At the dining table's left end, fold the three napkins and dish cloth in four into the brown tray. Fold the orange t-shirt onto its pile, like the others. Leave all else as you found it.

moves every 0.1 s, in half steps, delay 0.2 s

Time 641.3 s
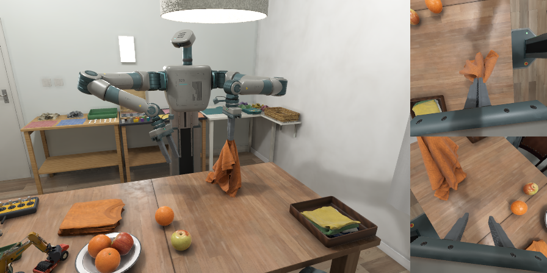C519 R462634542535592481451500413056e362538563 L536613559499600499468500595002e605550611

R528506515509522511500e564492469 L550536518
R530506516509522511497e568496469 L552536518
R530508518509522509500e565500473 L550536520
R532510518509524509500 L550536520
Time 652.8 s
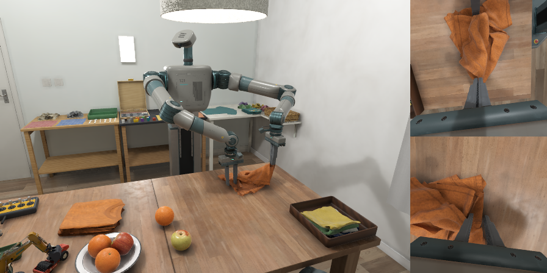C519 R538680563505600501404505471032e457575560 L597655577500600500468500595002e631566652

R498510502
hold
hold
hold
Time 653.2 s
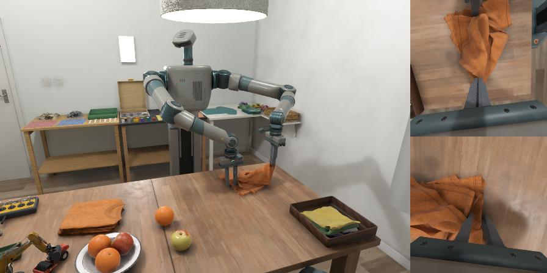C519 R538682563506600501405506471032e458575561 L597655577500600500468500595002e631565652

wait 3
R496504502500500502493
hold
R496502502
hold
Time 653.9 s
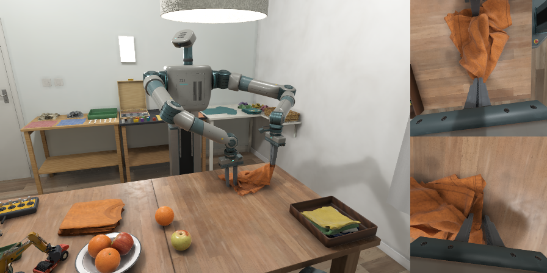C519 R538682563506600501405506471025e458576561 L597655577500600500468500595002e631565652

R496504502500500502493
hold
hold
hold
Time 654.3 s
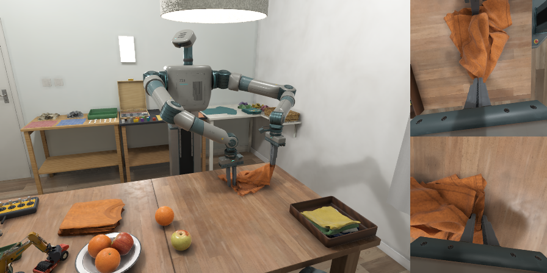C519 R538682563506600501405506471019e458575561 L597655577500600500468500595002e631565652

R494504501500500500493
hold
R494504501
hold
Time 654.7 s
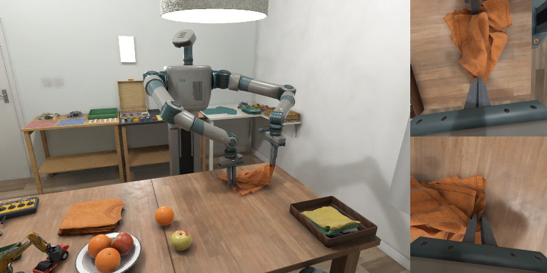C519 R538682563506600501405506470012e458576561 L597655577500600500468500595002e631565652

R494504501500502502494
R494504501500502502494
hold
R496504502500500502500
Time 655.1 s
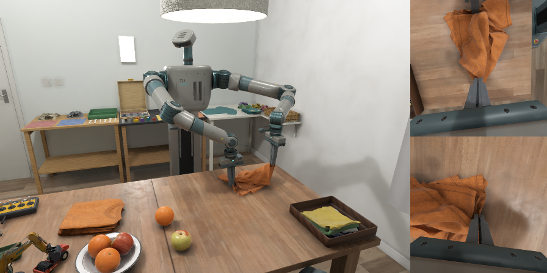C519 R538682563506600501404506471003e458576561 L597655577500600500468500595002e631565652

hold
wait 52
R494502501 L498502500
R494498501500500504500 L494524499
R494490501499500506500 L492548499
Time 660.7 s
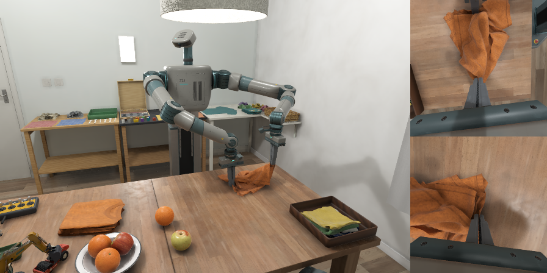C519 R538682563506600501404506471003e458576561 L597656577500600500468500595002e631566652

R496484502499500506500 L490558499498500500500e490524485
R498478502499500506495 L490556497
R496474502499500506500 L492542499
R496474500499500506500 L494528501498500498513
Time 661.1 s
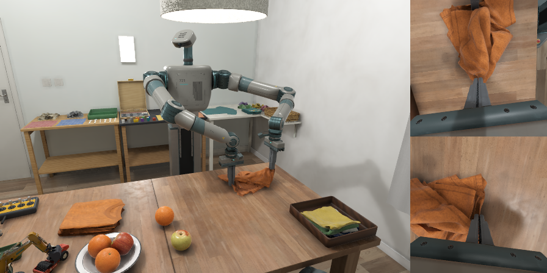C519 R538680563503600501404503471002e459574561 L596664577500600500468500595002e629569650

R496474500 L498514500
R496474500500500504500 L498504500500500500515
R494470499 L500500502
R494466499 L502496502500500502507
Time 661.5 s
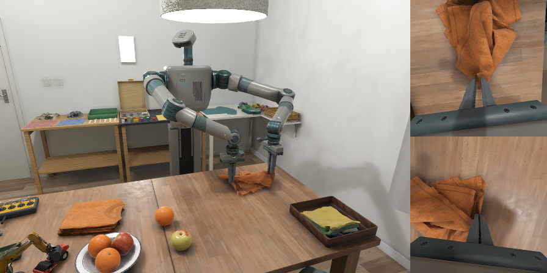C519 R538675563500600501404500471002e460571561 L596668576500600500468500595030e628571650

R494458497500492500500 L506488505497500506500
R496450498500482500500 L511474505494502513508
R496438498500474500500e497458490 L523456511494502517500
R496430498500472500500e493450489 L533442514492504519507
